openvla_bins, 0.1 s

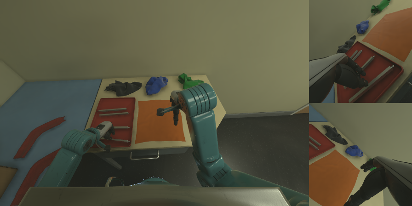R 85 32 489, 0 62 78, 0 -78 62, 96, tips 15 -12 123, 21 106 124, 4 106 125. L -228 170 592, 1 62 78, -9 78 -62, 4, tips 15 -35 126, 21 -62 128, 5 -46 120. Base. Head 0 52. Camera 1427, 0 -62 -78

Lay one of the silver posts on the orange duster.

128 128 128 128 128 128 255 128 128 128 128 128 128 128 128 128 128 128 128 128 128 128 153 129 132 127 127 122 126 128 126 120 128 128 128 128 128
